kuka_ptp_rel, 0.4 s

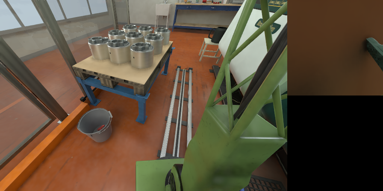R joints 4 8 74 -19 -99 42, 582 43 1549, -27 35 90, -56 70 -44, 104. Torso joints 164. Base. Head -3 44. Camera 22 191 1089, 72 -4 -69, -5 -100 0

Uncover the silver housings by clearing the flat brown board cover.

SET_base({forward -1.2, left 1.1, turn_left 1.12})
